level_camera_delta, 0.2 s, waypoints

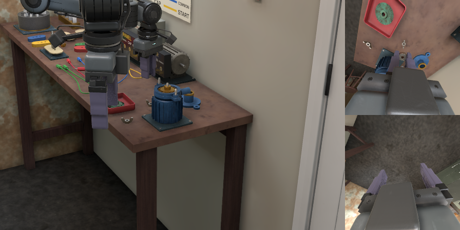R -119 448 980, 0 100 0, -8 0 -100, 94. L -70 682 1792, 0 100 1, 63 -1 78, 20. Base. Camera 1622, 1 42 91, 100 -1 0

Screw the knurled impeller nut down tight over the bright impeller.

R500500500 L521462465500470500480 B500500500
